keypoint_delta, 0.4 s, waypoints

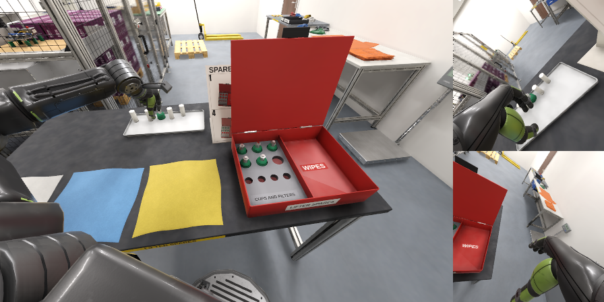R 490 50 202, 0 100 0, 34 0 94, 96, tips 15 -12 123, 21 106 124, 4 106 125, -13 107 122, -28 104 102. L -281 356 558, -14 99 10, 2 10 -99, 31, tips 15 -23 124, 23 -70 125, 6 -70 125, -10 -40 66, -22 -39 59. Base. Head 20 46. Camera 484, 0 72 70, 100 0 0

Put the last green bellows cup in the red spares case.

R500500500 L456524635500501496497499505t500500500i500501500m500499500r500500500l500500500 B500500500 E499500
